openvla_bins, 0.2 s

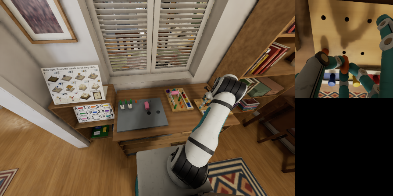R 569 53 941, 1 69 72, 75 47 -47, 11, tips 0 -12 145, 89 -29 146, 8 12 145, -8 12 146, -89 -29 145. Base. Head -8 48. Camera 809, 2 -66 -75

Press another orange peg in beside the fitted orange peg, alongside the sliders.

128 128 129 128 128 128 42 128 128 128 128 128 128 128 128 128 128 128 128 128 128 128 128 128 128 128 128
